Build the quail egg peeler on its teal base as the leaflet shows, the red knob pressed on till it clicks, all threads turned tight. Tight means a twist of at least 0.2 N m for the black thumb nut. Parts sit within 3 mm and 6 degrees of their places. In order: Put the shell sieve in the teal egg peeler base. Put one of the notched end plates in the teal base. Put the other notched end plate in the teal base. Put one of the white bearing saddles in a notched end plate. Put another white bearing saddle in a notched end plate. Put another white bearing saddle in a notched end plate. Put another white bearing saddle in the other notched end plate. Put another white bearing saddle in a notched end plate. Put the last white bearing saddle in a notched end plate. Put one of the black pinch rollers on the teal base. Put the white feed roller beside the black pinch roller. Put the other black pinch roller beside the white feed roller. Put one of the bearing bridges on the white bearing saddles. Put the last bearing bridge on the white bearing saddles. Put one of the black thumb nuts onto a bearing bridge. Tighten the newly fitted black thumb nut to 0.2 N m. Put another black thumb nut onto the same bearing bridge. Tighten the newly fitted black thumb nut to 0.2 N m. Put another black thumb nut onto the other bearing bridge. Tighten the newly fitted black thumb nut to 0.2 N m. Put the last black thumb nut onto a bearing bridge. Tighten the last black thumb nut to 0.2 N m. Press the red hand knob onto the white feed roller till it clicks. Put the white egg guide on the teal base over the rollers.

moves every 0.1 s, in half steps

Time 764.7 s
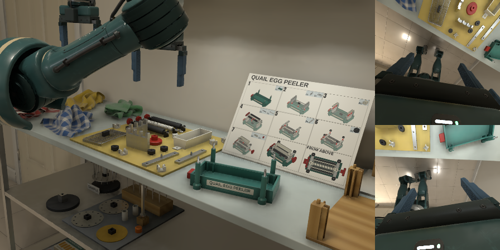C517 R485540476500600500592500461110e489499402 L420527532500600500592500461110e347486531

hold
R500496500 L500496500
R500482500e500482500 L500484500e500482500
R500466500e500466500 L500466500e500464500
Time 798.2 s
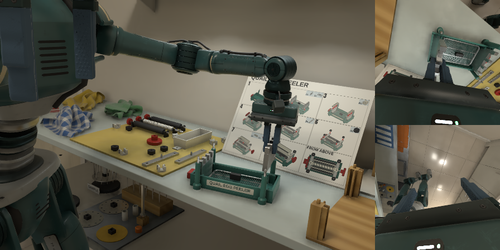C517 R473517340500600500485500401110e402476317 L559583479498600501408498539012e501529526

L503544501499500498500e497512499
L500522500
L499508503
hold
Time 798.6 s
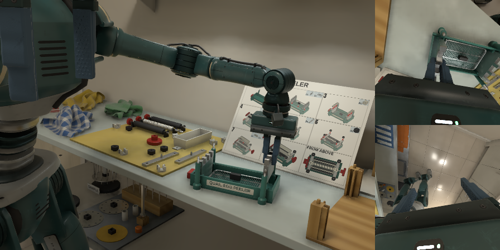C517 R473517340500600500485500401110e402476317 L559589479499600501408499539012e501531526

hold
hold
L501504497499500498500
L501508497497498499500
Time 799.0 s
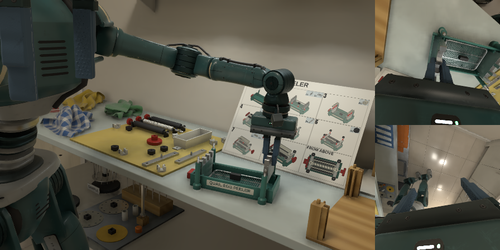C517 R473517340500600500485500401110e402476317 L559590479500600500408500538012e501531526

L501510497
L502508499499500498500
L500510500
L498512501
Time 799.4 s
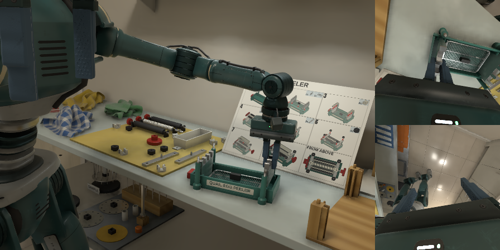C517 R473517340500600500485500401110e402476317 L559592479501600500408501538012e501532526

L500518500
L500526500
L500530500
L500526500
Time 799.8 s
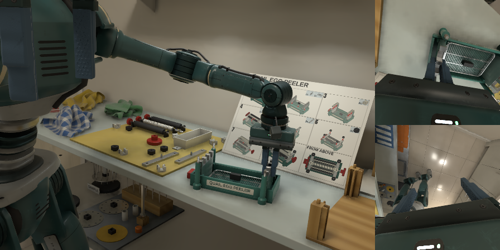C517 R473517340500600500485500401110e402476317 L559598479501600500408501538012e500535525

L500514500
hold
hold
L500500500500500500512
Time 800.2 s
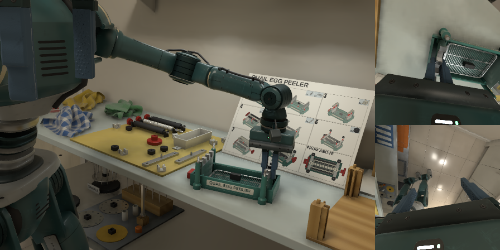C517 R473517340500600500485500401110e402476317 L559599479501600500408501538012e500535525

hold
hold
hold
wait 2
L500476500500500500509
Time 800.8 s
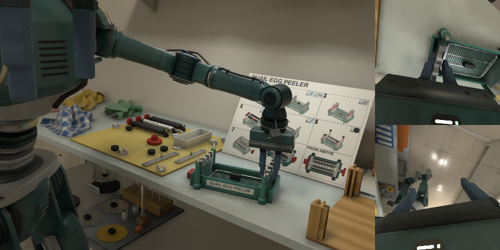C517 R473517340500600500485500401110e402476317 L559599479501600500408501538024e500535525

L497448505
L491424519
L483422541
L471456568
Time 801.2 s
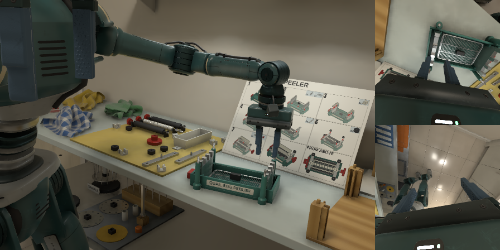C517 R473517340500600500485500401110e402476317 L557584485501600500408501538033e499530531

L461494590e458488580
L457518599
L457520599499498503500
L457522599496496501500
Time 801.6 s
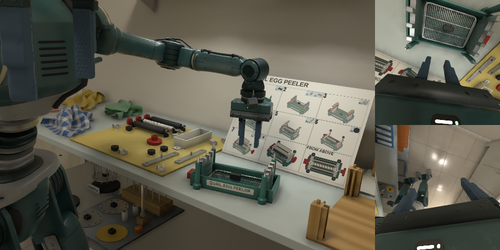C517 R473517340500600500485500401110e402476317 L547587506501600499407501537033e488529548

L457520597494492500500
L454518596490488501500
L454516596486482502500
L454514594482476501500
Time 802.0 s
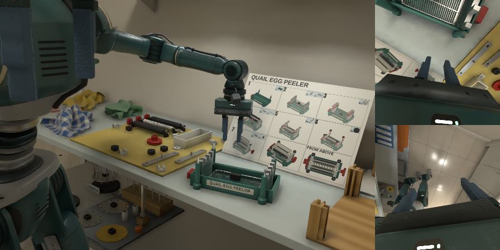C517 R473517340500600500485500401110e402476317 L537591527501600490404503526033e472526563

L454512594475470501500
L451512593469464501500
L452510590465456500500
L459506590463452501500
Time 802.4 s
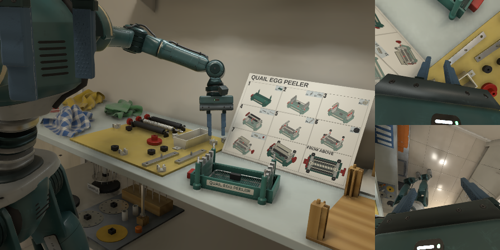C517 R472517340500600500485500401110e402476317 L527593547507594468400506496033e454519572

L468504594461452502500
L492506597465456500500
L521508594471462501500
L552510572481476500500
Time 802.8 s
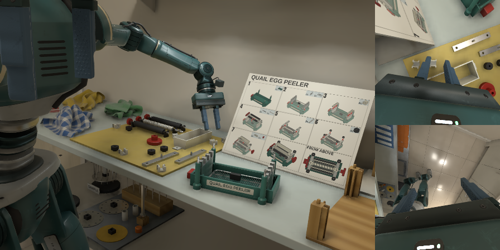C517 R472517340500600500485500401110e402476317 L528594567519584450406501465033e450517573

L573512553492490500500e583558464
L560516532498498501500
L538518515
L516516505
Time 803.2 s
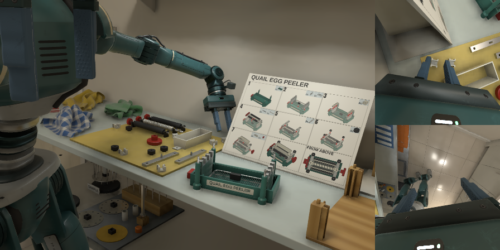C517 R473517340500600500485500401110e402476317 L539598573521583448407500463033e465527566

hold
hold
hold
hold
L501518504500496500500
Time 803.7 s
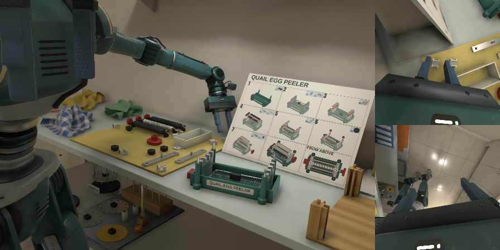C517 R473517340500600500485500401110e402476317 L539598573521583449407500463033e466528565

L502534506498492501500
L503538501
L501530502
L498516501
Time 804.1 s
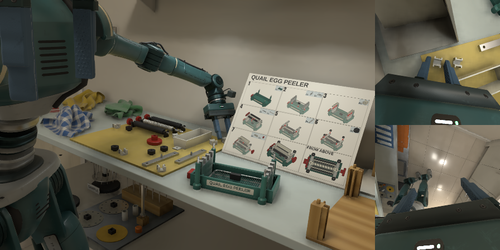C517 R473517340500600500485500401110e402476317 L539605574522583448408500460033e469533562

hold
hold
hold
hold
L502500499500500500467
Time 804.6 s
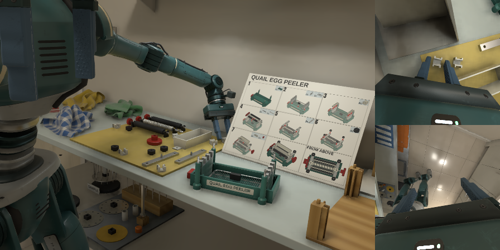C517 R473517340500600500485500401110e402476317 L539605574522583449408500460033e469533562

hold
L500500500
hold
hold
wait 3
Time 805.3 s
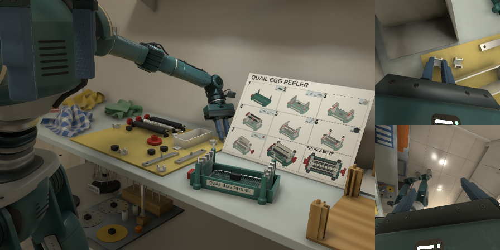C517 R473517340500600500485500401110e402476317 L539605574522583449408500460019e469533562

L495478497500502500500
L483454493500506500500
L459438483500516500500
L434434470500524500500
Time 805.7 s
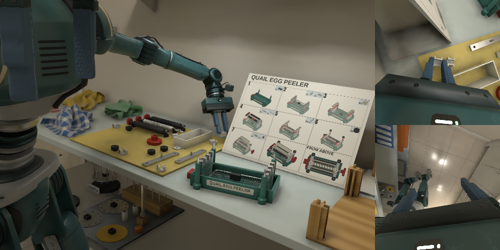C517 R473517340500600500485500401110e402476317 L536599573520583448407500463019e462526568

L421442455500530500500
L420456443498532501500
L429488428498530501500
L442516415498528501500
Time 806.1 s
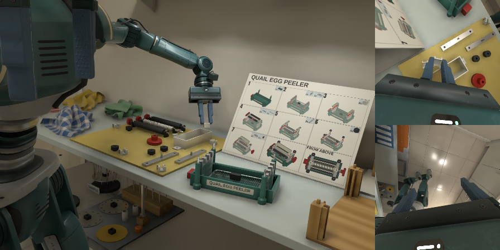C517 R472517340500600500485500401110e402476317 L519589560508583445401501486019e447513574

L464520404498528501500
L485506398498528501500
L499488396498526501500
L508478397498526501500
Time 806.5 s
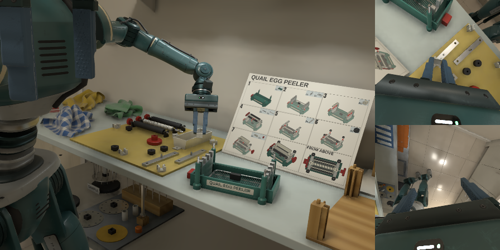C517 R473517340500600500485500401110e402476317 L514590539496583444400500507019e448514574

L514470397500526500500
L517466400500526500500
L520462404500526500500e553524482
L521466406498524501500e557524476
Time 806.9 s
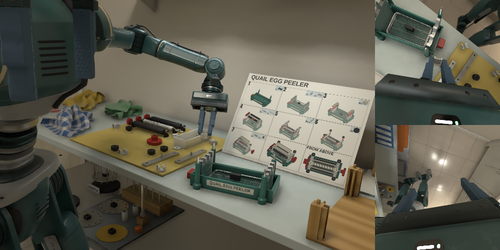C517 R473517340500600500485500401110e402476317 L517583517485583446404500526019e457520571

L518486415498522501500
L512512429498518501500
L509526462500510500500
L502530487
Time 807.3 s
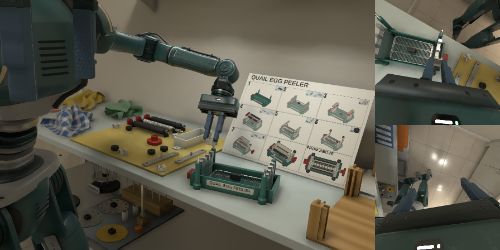C517 R473517340500600500485500401110e402476317 L520584502478583448408499539019e467526565

L500520500
hold
L500502500
hold
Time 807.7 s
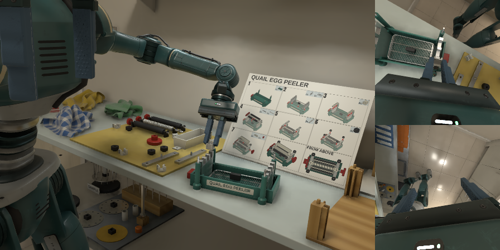C517 R473517340500600500485500401110e402476317 L520586502478583448408500539019e467527565

hold
hold
L498504501
L498508501
L498510501
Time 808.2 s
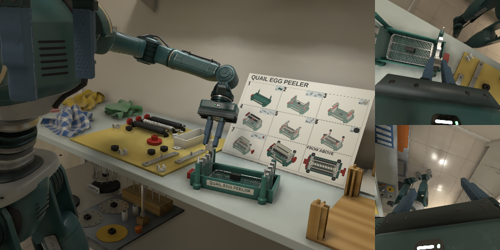C517 R473517340500600500485500401110e402476317 L520587502478583448408500539019e467527565

L500510500
L500512500
L500516500
L500522500
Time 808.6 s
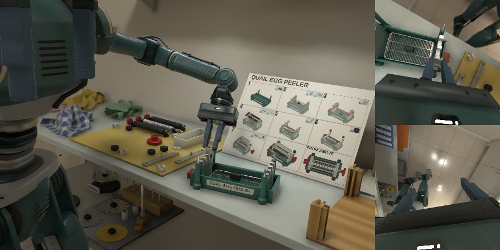C517 R473517340500600500485500401110e402476317 L520590502478583448408499539019e468528565

L500528500
L500520500
hold
hold
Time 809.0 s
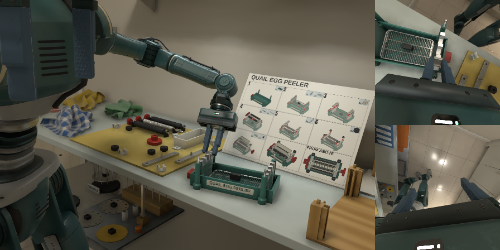C517 R472517340500600500485500401110e402476317 L520593502478583448408500539019e468529564

L500504500500500500511
hold
hold
L500498500
hold
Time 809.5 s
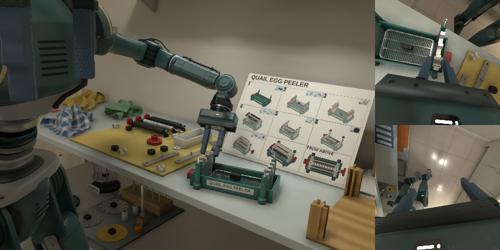C517 R472517340500600500485500401110e402476317 L520594502478583448408499539030e468530564

hold
hold
L500476500502502499503
L494454500503506497500
L470458503512522492500
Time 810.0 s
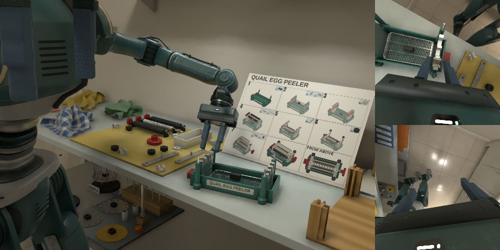C517 R473517340500600500485500401110e402476317 L520589502478583450409500541033e467528565

L443476505521544485500
L426502504527558479500
L422522505528562477500
L422532505525564473500
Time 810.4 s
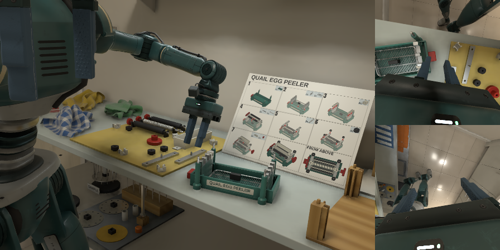C517 R473517340500600500485500401110e402476317 L505588503476594475431501572033e464525567

L423532503522564470500
L425532502519564467500
L433530500515560468500
L449528499509544476500
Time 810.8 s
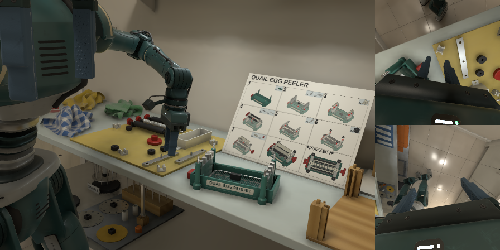C517 R472517340500600500485500401110e402476317 L489596504493600498472500596033e459524570

L472524498504526486500
L489514499500512494500
hold
hold
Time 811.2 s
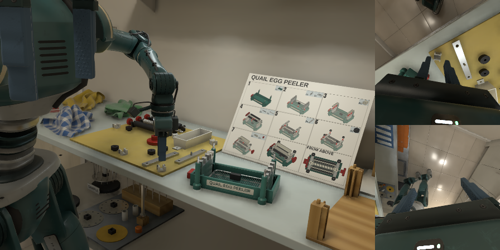C517 R473517340500600500485500401110e402476317 L485599504500600500484500599033e457524570

L500500500
hold
hold
L498520501502490499500
L498538501502482499500
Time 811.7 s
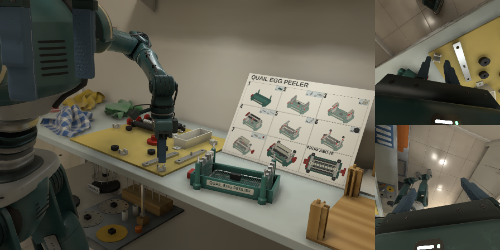C517 R472517340500600500485500401110e402476317 L485602504500600501479499598033e457525570

L500540500500486500500e514512490
L500532500e510508493
L500516500
L498506501
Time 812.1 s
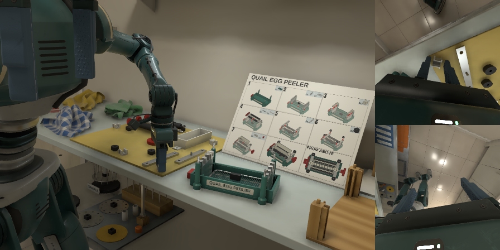C517 R473517340500600500485500401110e402476317 L485607504500600500475500597033e459527569

hold
hold
L500500500500500500467
hold
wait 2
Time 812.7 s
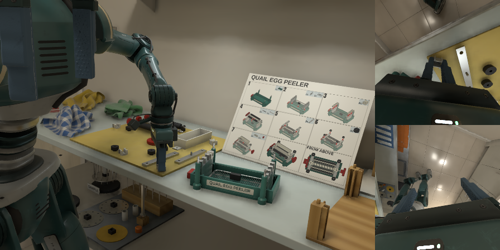C517 R473517340500600500485500401110e402476317 L485607504500600500475500597019e459527569

hold
hold
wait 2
L504480499500496500500
L511458495500490500500
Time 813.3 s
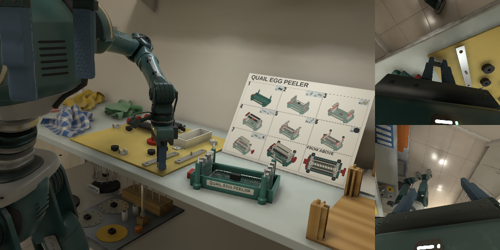C517 R473517340500600500485500401110e402476317 L486604504500600500473500596019e459526569

L529440487500474500500
L547432477501458502500
L561434473501448502500
L568440469500442500500
